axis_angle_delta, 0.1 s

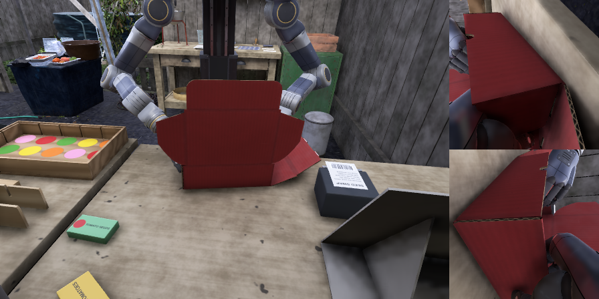R 474 -110 46, 68 11 -72, -6 99 10, 15, tips 15 34 123, 21 65 126, 4 63 125, -13 61 122, -27 60 109. L 445 114 26, 78 6 -62, -5 100 4, 0, tips 14 -43 123, 21 -56 126, 4 -53 125, -11 -51 120, -28 -49 109. Base. Camera 1078 -41 445, -87 6 -49, 5 100 2

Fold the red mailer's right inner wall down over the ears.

right position: 0.2 -0.3 0.1; rotation: 0.11 -0.30 -0.95 0.6; gripper: 0.0; thumb: 0.5 2.9 -1.3; index: 0.0 -2.3 -0.9; middle: 0.0 -1.2 -0.5; ring: 0.0 -0.5 -0.2; little: 0.0 0.0 0.0
left position: 0.0 0.0 -0.7; rotation: 0.01 0.99 -0.15 0.3; gripper: 0.0; thumb: 0.7 -3.5 -2.0; index: -0.2 1.5 -0.6; middle: 0.1 1.1 -0.6; ring: 0.0 0.3 -0.1; little: 0.0 0.1 -0.1
base: 0.0 0.0 0.0
